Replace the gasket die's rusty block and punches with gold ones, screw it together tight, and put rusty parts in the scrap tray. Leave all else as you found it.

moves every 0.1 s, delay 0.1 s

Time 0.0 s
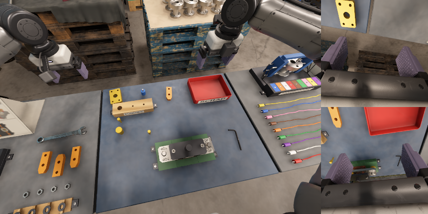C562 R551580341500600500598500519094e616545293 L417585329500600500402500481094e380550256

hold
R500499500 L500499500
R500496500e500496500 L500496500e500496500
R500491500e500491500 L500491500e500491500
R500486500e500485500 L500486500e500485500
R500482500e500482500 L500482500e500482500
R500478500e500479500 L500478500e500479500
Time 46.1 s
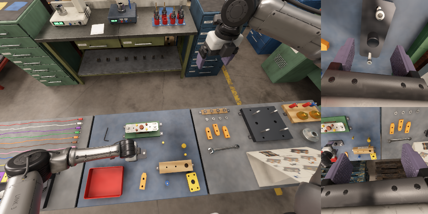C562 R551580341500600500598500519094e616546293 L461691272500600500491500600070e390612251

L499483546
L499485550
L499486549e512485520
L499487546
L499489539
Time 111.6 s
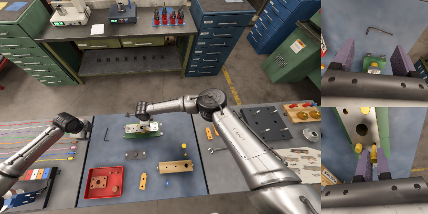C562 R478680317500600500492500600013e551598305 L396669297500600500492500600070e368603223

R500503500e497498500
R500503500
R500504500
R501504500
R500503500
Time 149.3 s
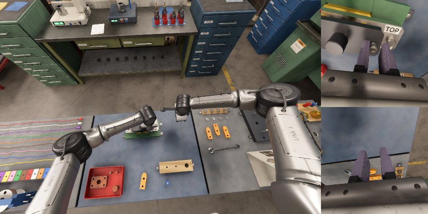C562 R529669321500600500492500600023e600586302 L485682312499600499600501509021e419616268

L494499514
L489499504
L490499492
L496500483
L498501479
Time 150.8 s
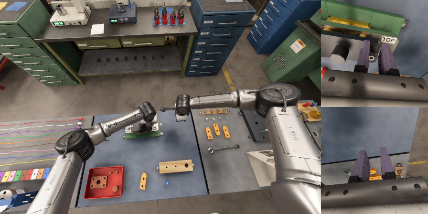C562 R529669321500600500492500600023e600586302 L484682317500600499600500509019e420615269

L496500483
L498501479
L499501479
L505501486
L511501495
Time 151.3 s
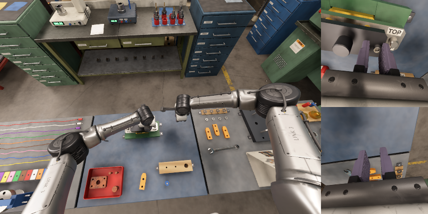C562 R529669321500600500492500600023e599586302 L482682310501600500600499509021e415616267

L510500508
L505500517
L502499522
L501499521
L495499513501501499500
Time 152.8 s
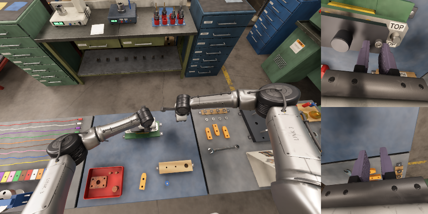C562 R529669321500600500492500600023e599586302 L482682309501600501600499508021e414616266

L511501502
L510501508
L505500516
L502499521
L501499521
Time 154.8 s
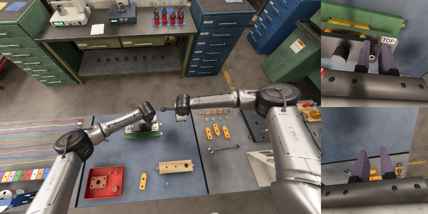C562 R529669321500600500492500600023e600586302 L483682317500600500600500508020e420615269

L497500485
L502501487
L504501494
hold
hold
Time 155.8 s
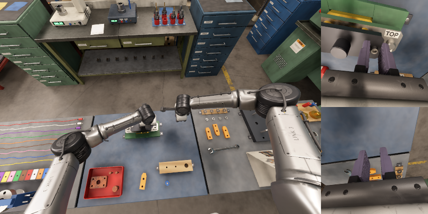C562 R529669321500600500492500600023e600586302 L483681313500600500600500508020e418616268

L489478500500482500500e486491500
L480482498500467500500
L473489498500458500500
L472496497499454500500
L472500497499452500500
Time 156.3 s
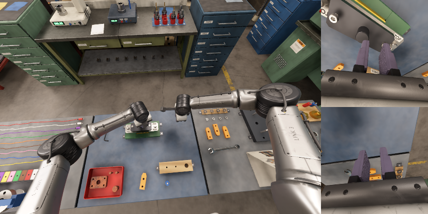C562 R529669321500600500492500600023e600586302 L474672313500600501584500554023e410613266

L471501497500452500500
L470501498500452500500
L472502498500453500500
L476510498500459500500
L481518498500468500500
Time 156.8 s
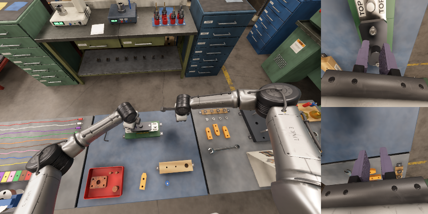C562 R529669321500600500492500600023e600586302 L460673311500600500515500599023e401618256

L489522499500481500500
L496520500
L500512500
L500505500
hold
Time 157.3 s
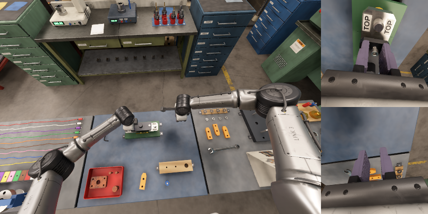C562 R529669321500600500492500600023e600586302 L456682311500600500492500600023e400623252

hold
L501500500500500500478
hold
hold
hold
hold
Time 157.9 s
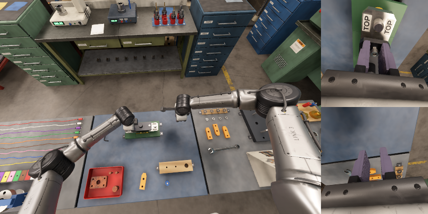C562 R529669321500600500492500600023e600586302 L456682311500600500492500600015e401623252

hold
L500500500500503500500
L500500500500521500500
L500501500500542500500
L499501500500552500500
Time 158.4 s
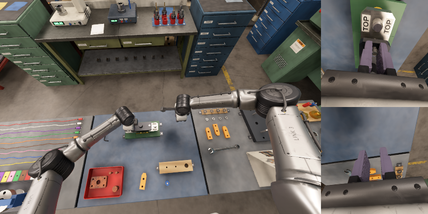C562 R529669321500600500492500600023e600586302 L456682311500600500503500600013e400622252

L499501500500554500500
L499501500500554500500
L499501500500554500500
L499501500500555500500e497484509
L499501500501551500500
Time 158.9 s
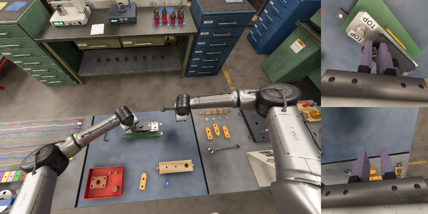C562 R529669321500600500492500600023e600586302 L456682311501600500584500554013e398616256

L499501500501533500500
hold
L499501500500502501500
hold
hold
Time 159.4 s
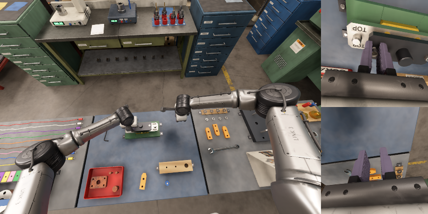C562 R529669321500600500492500600023e600586302 L456682311500600500600500508013e397612258

L499501500500499500510
L499501500500499500507
hold
hold
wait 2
L501500500
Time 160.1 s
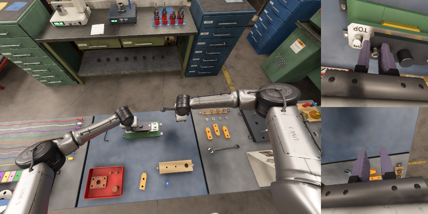C562 R529669321500600500492500600023e600586302 L455682311500600500600500508020e397612258

L504499501
L507498502
L506498509
L501499515
L495499513
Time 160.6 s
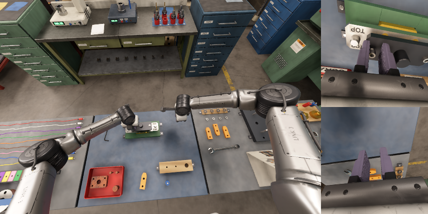C562 R529669320500600500492500600023e600586302 L457682313500600500600500509021e399612260

L489499505
L489500492
L495500483
L498501478
L499501478
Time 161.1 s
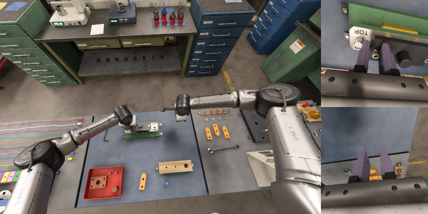C562 R529669321500600500492500600023e599586302 L454682311501600501600499509021e397612258

L505501486
L510501496
L510500508
L505500516
L502499521
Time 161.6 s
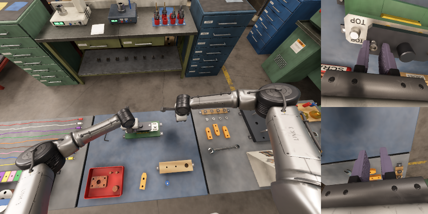C562 R529669321500600500492500600023e600586302 L457682308500600500600500509021e397613258

L500499521
L494499514
L489499504
L490500492
L496500483
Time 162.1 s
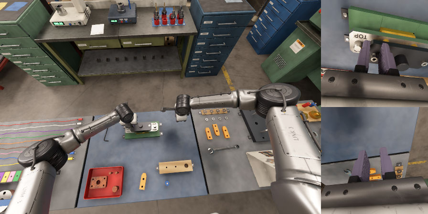C562 R529669321500600500492500600023e599586302 L454682315500600500600500509021e399612260

L498501478
L499501478
L505501486
L510501496
L510500508
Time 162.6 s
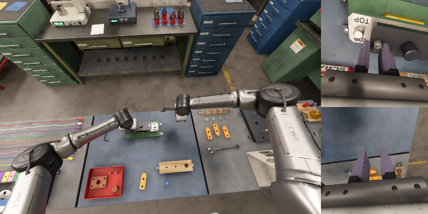C562 R529669321500600500492500600023e600586302 L456682307500600500600500509020e395612256

L504500516
L502499521
L500499521
L494499514
L489499504
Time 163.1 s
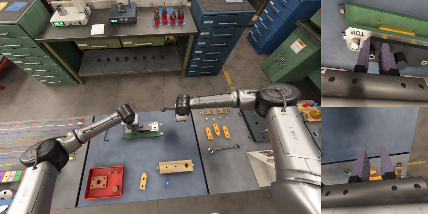C562 R529669321500600500492500600023e600586302 L456682314500600500600500509020e400612260

L490500492
L496500484
L498501478
L499501478
L505501486
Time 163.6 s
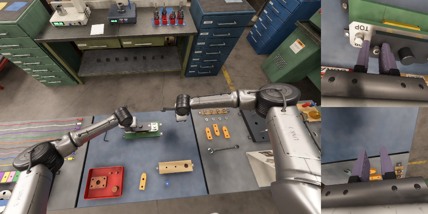C562 R529669321500600500492500600023e599586302 L455682309501600501600499509021e396612257

L510501496
L510500508
L504500516
L502499521
L501499521
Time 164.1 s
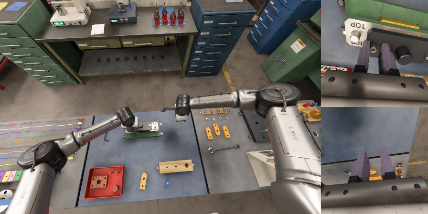C562 R529669321500600500492500600023e600586302 L457682310500600500600500509021e398613258

L494499514
L489499505e493494499
L490499492
L496500483
L498500478
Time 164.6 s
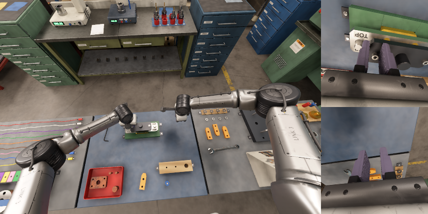C562 R529669321500600500492500600023e599586302 L454682313501600501600499509021e398611259

L498501478
L497501486
hold
L496501498
hold
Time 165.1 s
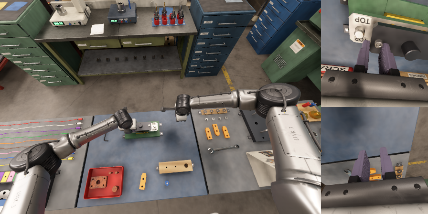C562 R529669321500600500492500600023e599586302 L455682307501600501600499508021e394612256

L497501499
L504501499
L510501501
L510500509
L504499517
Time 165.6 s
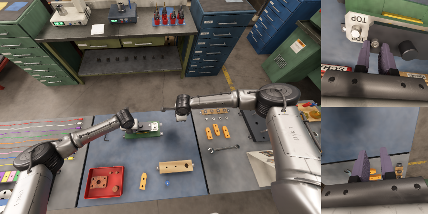C562 R529669321500600500492500600023e600586302 L457682307500600500600500509021e396612257

L501499522
L500499522
L495499514
L489499504
L490499492
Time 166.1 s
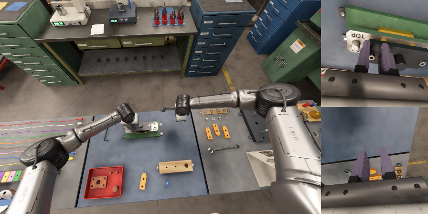C562 R529669321500600500492500600023e599586302 L455682315500600500600500509020e400612260

L495500483
L498501478
L499501478
L505501486
L511501496
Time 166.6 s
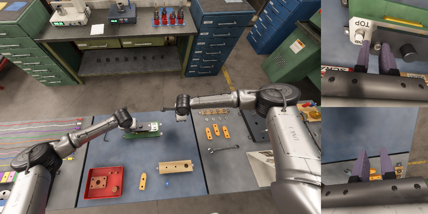C562 R529669321500600500492500600023e600586302 L455682307501600501600499508020e395612256

L510500508
L504500516
L502499521
L500499522
L494499514
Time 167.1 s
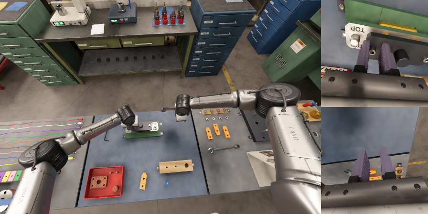C562 R529669321500600500492500600023e600586302 L457682313499600500600501509021e399612259

L489499504
L490500492
L496501485
L501501486
L504501493
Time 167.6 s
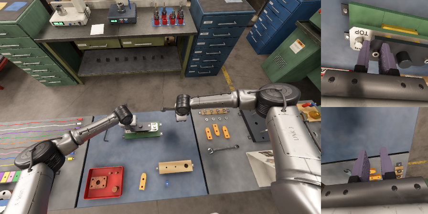C562 R529669321500600500492500600023e600586302 L454682312501600501600499509021e397612258

hold
L503500500
hold
hold
L500490500500500500503
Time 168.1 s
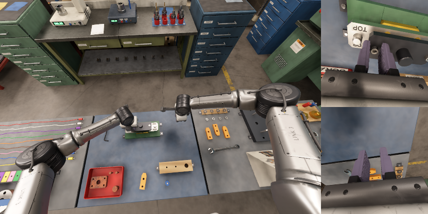C562 R529669321500600500492500600023e600586302 L456682311500600500600500509020e397612258

L498480501
L486475501500502500500
L472479500500503500500
L458488500500504500500
L450498500499505500500
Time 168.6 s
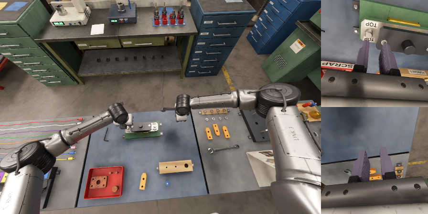C562 R529669321500600500492500600023e600586302 L448673311500600501600500506023e392607257

L445503500499505500500
L444504500500505500500
L444504500500505500500e478488480
L446505500500505500500e482489483
L451511501500505500500e488494486
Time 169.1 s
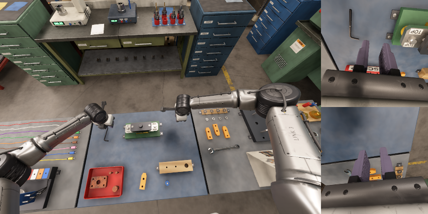C562 R529669321500600500492500600023e600586302 L420674311500600500600500496023e379602246

L459521500500504500500
L474531499
L488536499501501501500
L498532500
L500524500
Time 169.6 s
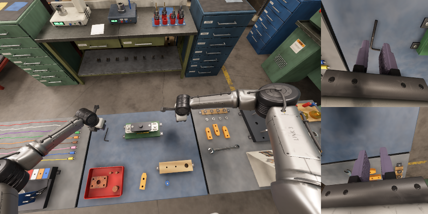C562 R529669321500600500492500600023e600586302 L405688311500600500600500491023e378604242

L500512501500500500500
hold
hold
hold
L500509500
L500518500
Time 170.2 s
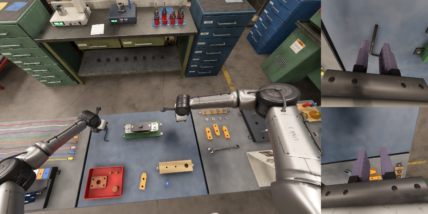C562 R529669321500600500492500600023e600586302 L405692311500600500600500491023e380607243

L501524499
L500524499
L500523499
L500519500
L500511500
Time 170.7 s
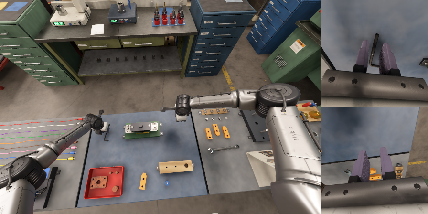C562 R529669321500600500492500600023e600586302 L405703311500600500600500491023e385613245

hold
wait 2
L500500500500500500478
hold
L500500500
hold
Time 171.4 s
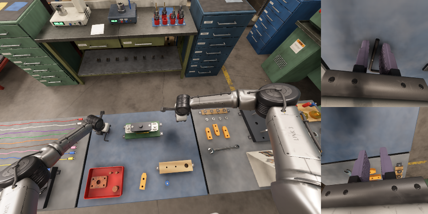C562 R529669321500600500492500600023e600586302 L405706311500600500600500491023e386615245

hold
hold
hold
hold
R499499499500501501500 L500498500
R493495495499509504500 L500489500
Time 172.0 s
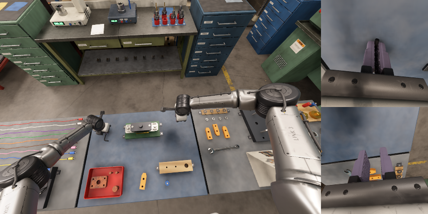C562 R529669321500600500492500600023e600586302 L405706311500600500600500491006e386615245

R484489490497518509500 L500477500
R474482484494528514500 L499462501
R467476479491535518500 L501451500500499499500e479473495
R464473477487539519500 L506445499500495498500
R463472476483540520500e508508494 L514447496500490496500
